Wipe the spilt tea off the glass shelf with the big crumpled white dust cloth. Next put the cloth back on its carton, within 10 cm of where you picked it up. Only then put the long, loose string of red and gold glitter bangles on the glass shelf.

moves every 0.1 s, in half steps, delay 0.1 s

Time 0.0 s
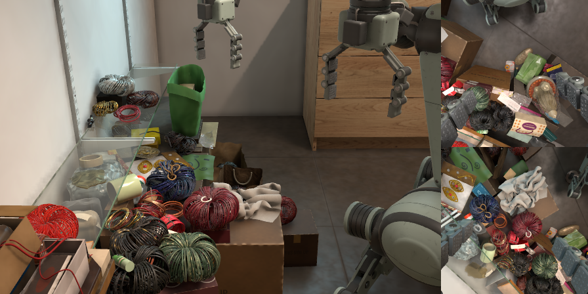C525 R498589571500600500566500425116e565523623 L559580462500600500566500425116e629532415

hold
R502508500500498500500
R504520499500494500500
R506538499500488502500
R510560500500480502500
R514582499502474502500
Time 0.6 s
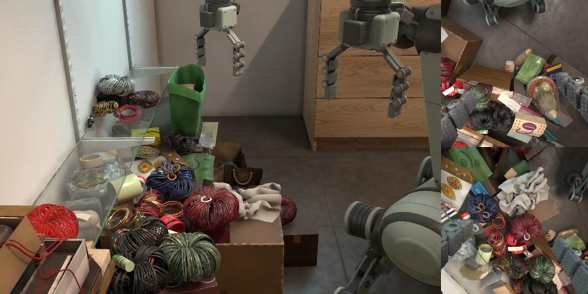C525 R499595571499600500572501430116e565525624 L559580462500600500567500425116e629532415

R516598498503470503500e494520508
R518606498501468504500e493518506
R520608497501466504500
R520610497501466504500
R520610497501466504500
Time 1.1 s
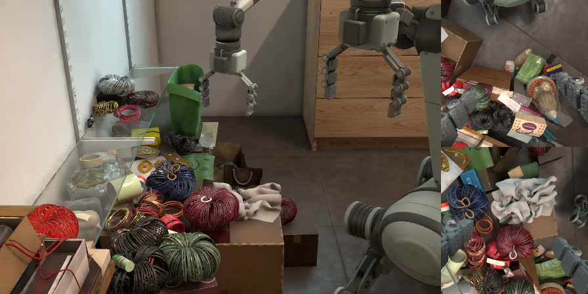C525 R504624570496600501589504455116e562532626 L559580462500600500567500425116e629532415

R518608498503466503500
R518606498503466503500
R518598498501468504500
R516584496501474504500
R512562497501480504500
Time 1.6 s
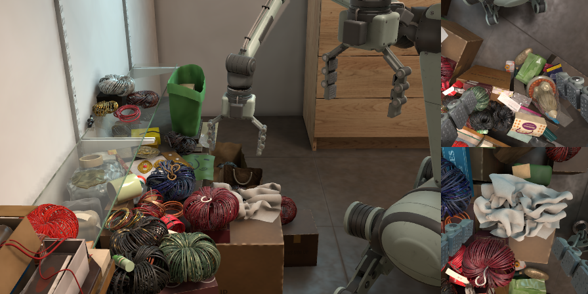C525 R509653570493600501599507485116e555542625 L559580462500600500567500425116e629532415

R506540501500488502500
R502520502500494502500
R502508500
R502502500500500500500
hold
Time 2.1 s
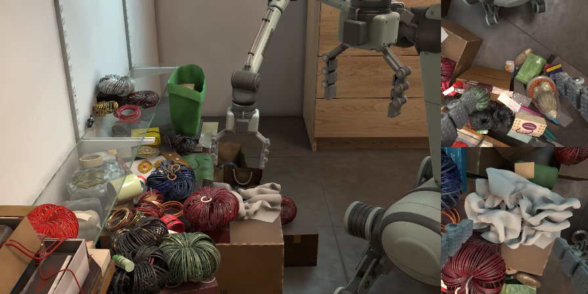C525 R510661569491600501599509494116e552547625 L559580462500600500567500425116e629532415

hold
R498506500
R498520500
R498542500
R496564499
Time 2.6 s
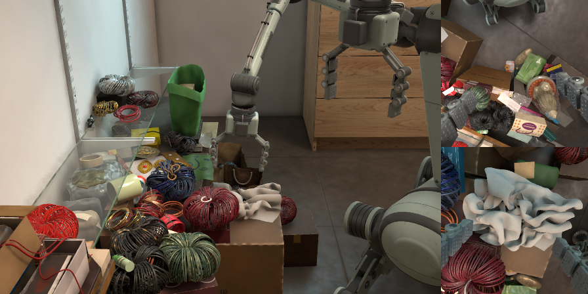C525 R510666569491600501599509494116e550551624 L559580462500600500567500425116e629532415

R494574499
R496574499
R496564499
R498554500
R500538500
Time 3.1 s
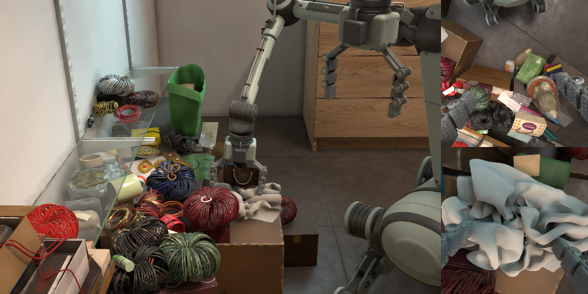C525 R508685569492600501599508494116e546566623 L559580462500600500567500425116e629532415

R500524500
R500512500
R500504500
hold
R500500500500500500460
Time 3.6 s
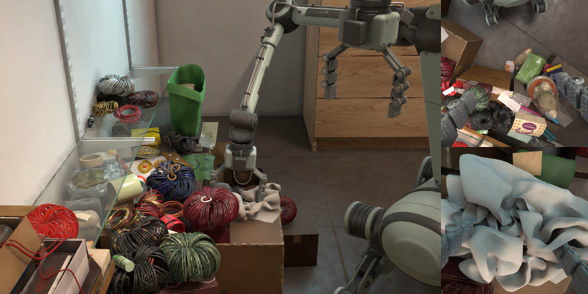C525 R508688569491600501599509494116e546569622 L559580462500600500567500425116e629532415

R500500500500500500490
R500500500500500500490
R500500500500500500490
R500500500500500500490
R500500500500500500490
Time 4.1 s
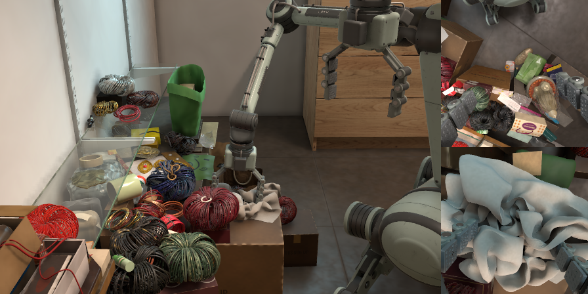C525 R508688569491600501599509494106e546569622 L559580462500600500567500425116e629532415

R500500500500500500490
R500500500500500500490
R500500500500500500490
R500500500500500500490
R500500500500500500490
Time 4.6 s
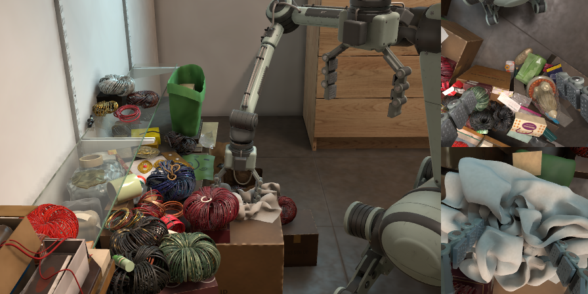C525 R508688569491600501599509494092e546569622 L559580462500600500567500425116e629532415

R500500500500500500490
R500502500500500500490
R498502500500500500490
R498502500500500502490
R498504500500500502490
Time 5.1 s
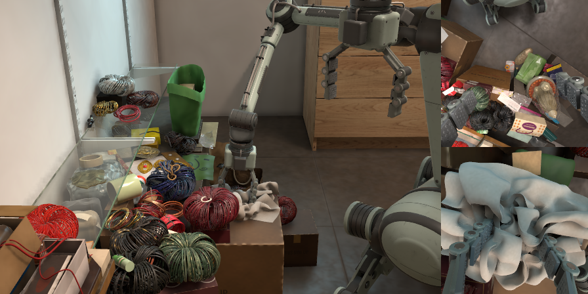C525 R508687569492600501599508494064e546569622 L559580462500600500567500425116e629532415

R500504502500500500490
R500506502500500500490
R498506500500500502490
R498506500500500502490
R500506502500500502490
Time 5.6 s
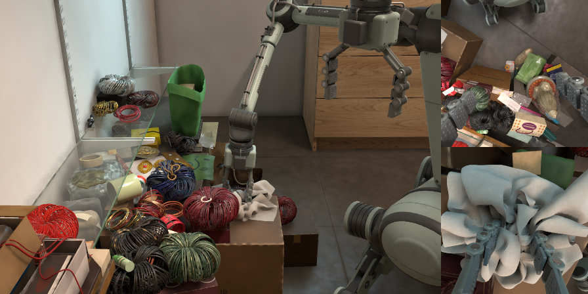C525 R508687569492600500599508494042e546569622 L559580462500600500567500425116e629532415

R500508502500500502490
R500508502502500502490
R500506500502500500490
R500506500500500500490
R500506500500500500490
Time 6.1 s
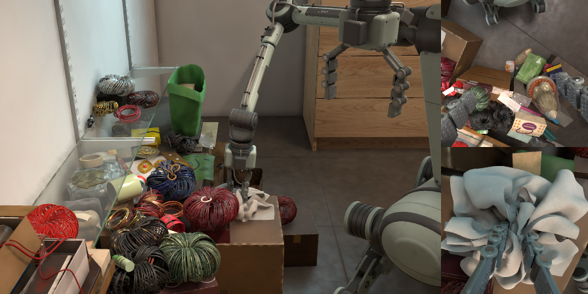C525 R508687569492600501599508494017e546569622 L559580462500600500567500425116e629532415

R500504502500500500492
R500504500500500500494
R502504500500500500495
hold
hold
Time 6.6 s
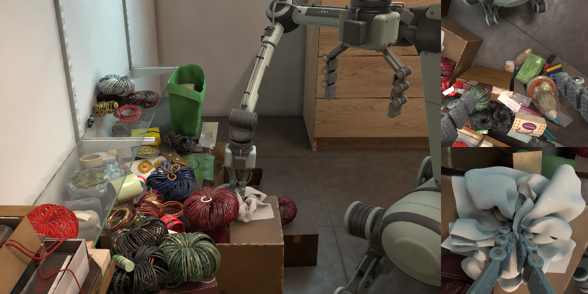C525 R508687569491600501599509494006e546569622 L559580462500600500567500425116e629532415

R500498502
R500486502
R500464500
R500442498
R500428498
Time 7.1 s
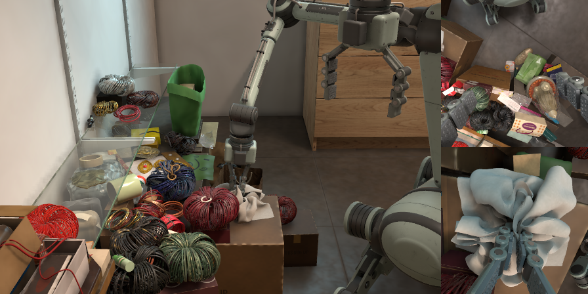C525 R508682569491600501599509494005e546565623 L559580462500600500567500425116e629532415

R500424500
R498420502
R494418501
R490416500
R488412501
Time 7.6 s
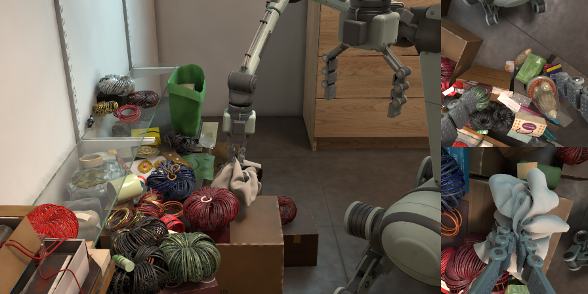C525 R508660569491600501599509494005e551548624 L559580462500600500567500425116e629532415

R484412500
R484416500
R488432501
R490452500
R494474501
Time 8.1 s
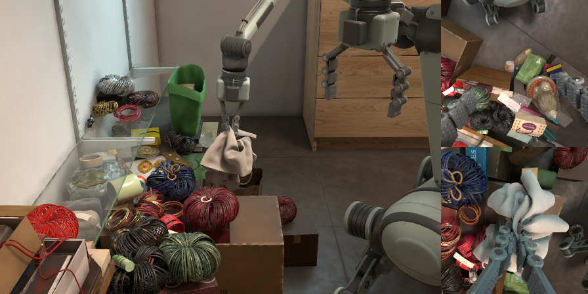C525 R504638570491600501599509494005e558537626 L559580462500600500567500425116e629532415

hold
R500500500
hold
hold
hold
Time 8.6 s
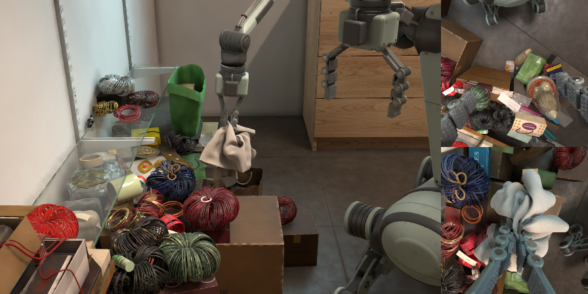C525 R503635570492600501599508494005e559535626 L559580462500600500567500425116e629532415

hold
hold
hold
hold
hold
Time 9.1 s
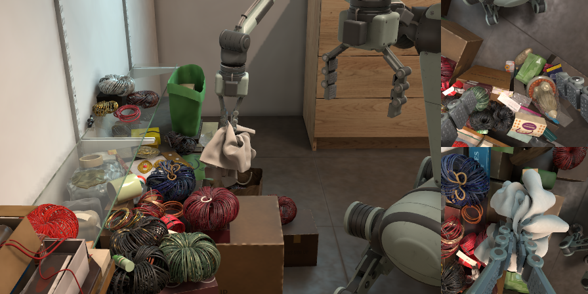C525 R503636570492600501599508494005e559535626 L559580462500600500567500425116e629532415

hold
hold
hold
hold
hold
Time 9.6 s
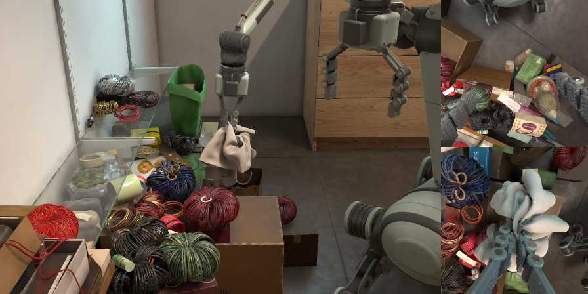C525 R503636570492600501599508494005e559535626 L559580462500600500567500425116e629532415

hold
hold
hold
hold
hold
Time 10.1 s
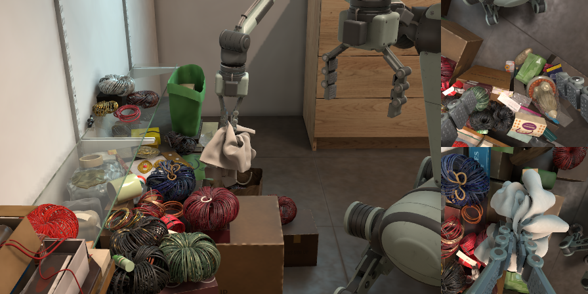C525 R503636570492600501599508494005e559535626 L559580462500600500567500425116e629532415

R489492498501498504500
R474484496499498506500
R457474493500498510500
R441464491500496516500
R424452489499494521500
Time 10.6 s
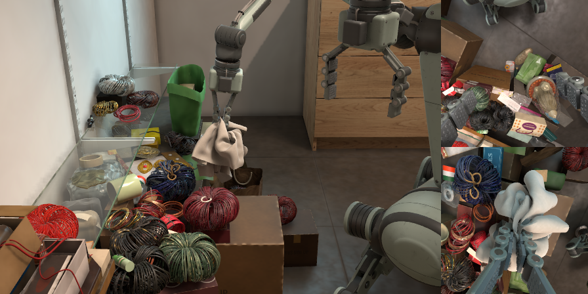C525 R496631568486599501599514496005e558536626 L559580462500600500567500425116e629532415

R412446485500494525500
R408444484500494527500
R409446486500494527500
R406454485498494525500
R403464481498492525500
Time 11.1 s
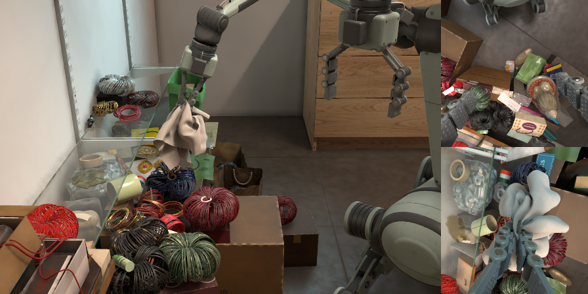C525 R469615564462593498593538501005e552545624 L559580462500600500567500425116e629532415

R399476480500492527500
R395484481500494527500
R393494481498494527500e456664461
R393502481498494527500e461632445
R399504478500494527500
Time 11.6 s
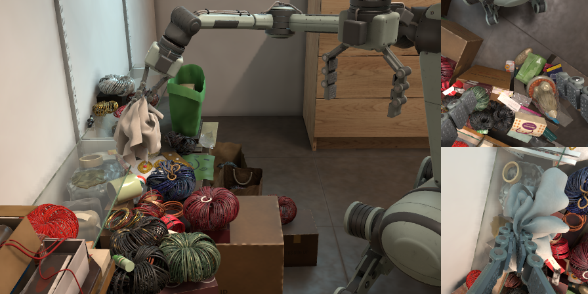C525 R444612559445583493583556506005e543574619 L559580462500600500567500425116e629532415

R409514478501496524500
R427534484501496520500
R442554491500496516500
R460570495
R474582496499498506500
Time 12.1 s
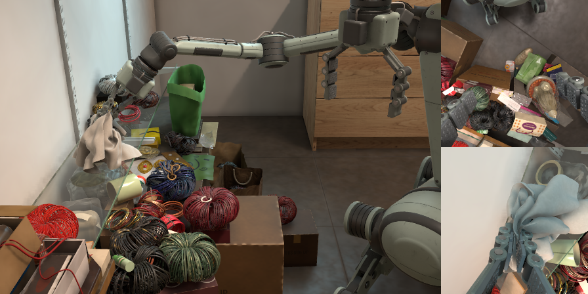C525 R422624555432573491572568509005e536593604 L559580462500600500567500425116e629532415

R485580499499498506500
R492572500
R496556499500500502500
R498542498
R500526500
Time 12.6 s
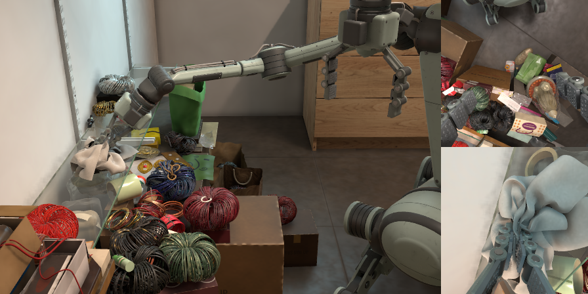C525 R420640555430571490570571509005e537599602 L559580462500600500567500425116e629532415

R500516500
R500510500
hold
hold
hold
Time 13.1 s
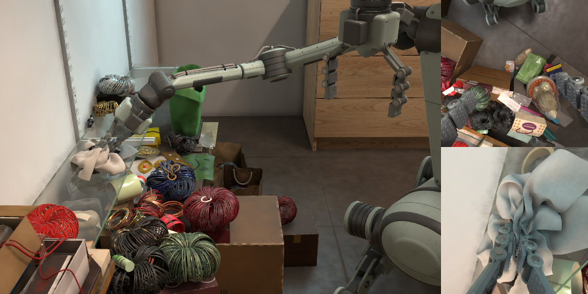C525 R419642555430570490570571509005e538600601 L559580462500600500567500425116e629532415

R500508490
R499506476
R498506455
R496506439
R496504429
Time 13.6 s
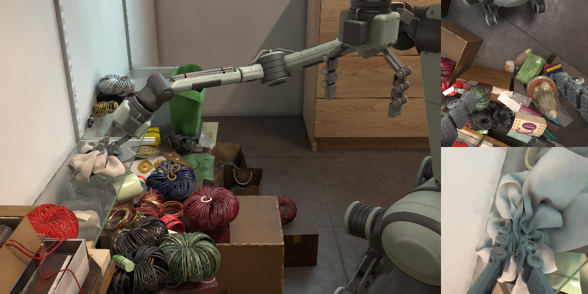C525 R419642547430571491570571509005e535602595 L559580462500600500567500425116e629532415

R497504425
R496504421
R494504421
R494504421
R496504421
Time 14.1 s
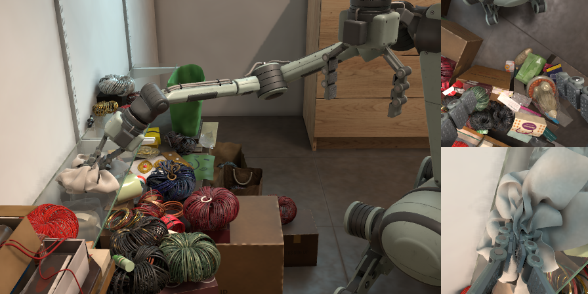C525 R418642529430571491570571509005e532606583 L559580462500600500567500425116e629532415

R497504423
R498504429
R502504448
R511504475
R517504511
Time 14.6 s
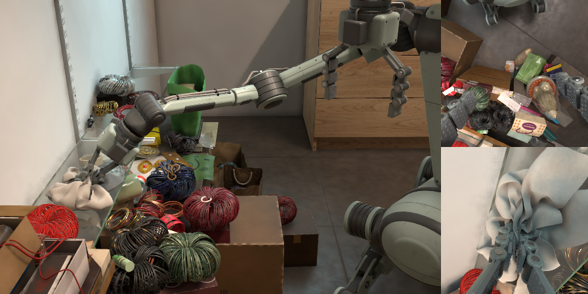C525 R418643512430571491570571509005e529607568 L559580462500600500567500425116e629532415

R518502543
R515502564
R511502573
R505502577
R503502577
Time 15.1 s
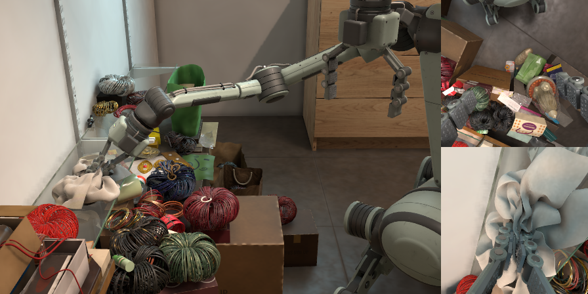C525 R421643526430570490570571509005e532607581 L559580462500600500567500425116e629532415

R505502577
R505502575
R503500569
R504494561
R504472544
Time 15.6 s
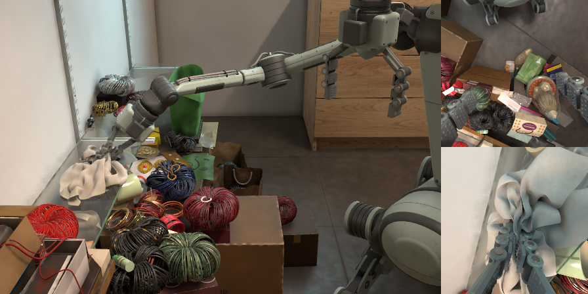C525 R422642546430571490570571509005e536603597 L559580462500600500567500425116e629532415

R502446526
R501418514
R504402509
R512404509502500498500
R521416510501500496500
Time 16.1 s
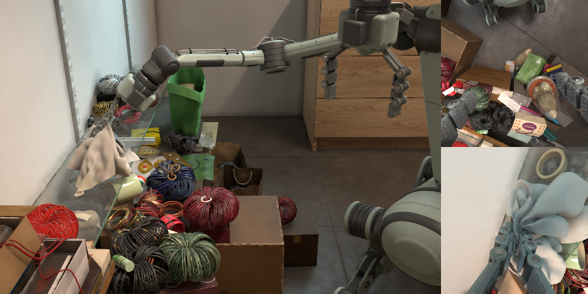C525 R424621552431571491571570510005e536593605 L559580462500600500567500425116e629532415

R546442512500502490500
R571470515500504482500
R590494516501506477500
R601506520500508473500
R605508519500506473500
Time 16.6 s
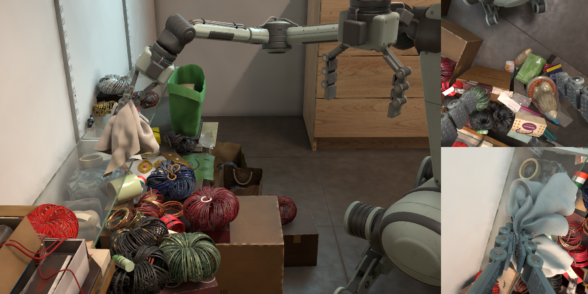C525 R444613556442581494581558506005e541579617 L559580462500600500567500425116e629532415

R604508517502506473500e537348545
R606512515502506473500e539352526
R605516519500506473500e540382513
R603526521498508474500
R601536518499506478500
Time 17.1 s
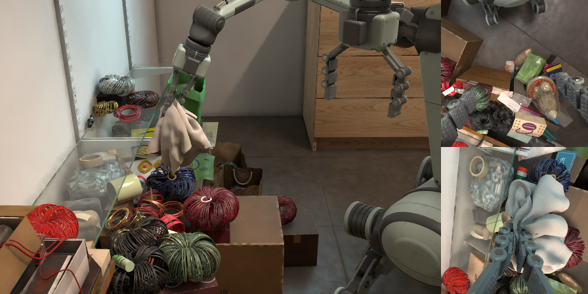C525 R470616561460592498592540503005e550548624 L559580462500600500567500425116e629532415

R600542516499506480500
R600544516502506481500
R598544516502504481500
R598546516500504482500
R596546515500506482500
